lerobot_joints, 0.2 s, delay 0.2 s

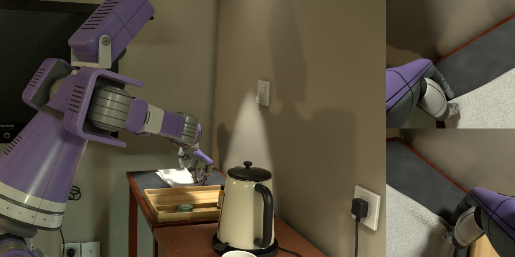R joints 100 -13 -94 47 45 -74 86, 593 135 27, -8 2 -100, 96 -27 -9, 5, tips 15 32 124, 16 61 125, 7 43 69, -10 41 62. L joints 83 39 -49 54 62 -56 -6, 661 333 27, -8 1 -100, -98 19 9, 3, tips 15 -34 123, 16 -60 124, 7 -43 70, -10 -42 61. Torso joints 420. Base. Camera -378 -1184 531, 57 80 -18, 82 -57 4
{"right_j1.pos": 99.8, "right_j2.pos": -13.3, "right_j3.pos": -94.3, "right_j4.pos": 47.3, "right_j5.pos": 45.2, "right_j6.pos": -74.0, "right_j7.pos": 85.9, "right_grip.pos": 5, "right_thumb_x.pos": 15.3, "right_thumb_y.pos": 32.5, "right_thumb_z.pos": 123.7, "right_index_x.pos": 15.7, "right_index_y.pos": 61.2, "right_index_z.pos": 124.9, "right_middle_x.pos": 6.7, "right_middle_y.pos": 43.4, "right_middle_z.pos": 69.0, "right_ring_x.pos": -10.2, "right_ring_y.pos": 41.2, "right_ring_z.pos": 61.7, "left_j1.pos": 82.8, "left_j2.pos": 39.1, "left_j3.pos": -49.1, "left_j4.pos": 54.4, "left_j5.pos": 62.4, "left_j6.pos": -56.3, "left_j7.pos": -5.9, "left_grip.pos": 3, "left_thumb_x.pos": 15.1, "left_thumb_y.pos": -33.6, "left_thumb_z.pos": 123.3, "left_index_x.pos": 15.8, "left_index_y.pos": -59.5, "left_index_z.pos": 124.5, "left_middle_x.pos": 6.7, "left_middle_y.pos": -42.9, "left_middle_z.pos": 69.6, "left_ring_x.pos": -9.8, "left_ring_y.pos": -41.5, "left_ring_z.pos": 60.8, "t1.pos": 419.9, "forward.pos": 0.0, "left.pos": 0.0, "turn_left.pos": 0.0}

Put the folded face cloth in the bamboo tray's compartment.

{"right_j1.pos": 99.8, "right_j2.pos": -13.5, "right_j3.pos": -94.3, "right_j4.pos": 46.9, "right_j5.pos": 45.3, "right_j6.pos": -73.8, "right_j7.pos": 85.6, "right_grip.pos": 14, "right_thumb_x.pos": 14.8, "right_thumb_y.pos": 26.9, "right_thumb_z.pos": 124.3, "right_index_x.pos": 15.2, "right_index_y.pos": 66.7, "right_index_z.pos": 125.4, "right_middle_x.pos": 5.7, "right_middle_y.pos": 43.3, "right_middle_z.pos": 74.8, "right_ring_x.pos": -10.2, "right_ring_y.pos": 39.8, "right_ring_z.pos": 66.1, "left_j1.pos": 82.8, "left_j2.pos": 39.2, "left_j3.pos": -49.1, "left_j4.pos": 54.5, "left_j5.pos": 62.3, "left_j6.pos": -56.3, "left_j7.pos": -5.8, "left_grip.pos": 13, "left_thumb_x.pos": 14.9, "left_thumb_y.pos": -27.2, "left_thumb_z.pos": 124.6, "left_index_x.pos": 15.4, "left_index_y.pos": -66.5, "left_index_z.pos": 126.0, "left_middle_x.pos": 5.8, "left_middle_y.pos": -43.2, "left_middle_z.pos": 74.2, "left_ring_x.pos": -9.8, "left_ring_y.pos": -40.0, "left_ring_z.pos": 65.1, "t1.pos": 419.9, "forward.pos": 0.1, "left.pos": 0.0, "turn_left.pos": 0.0}
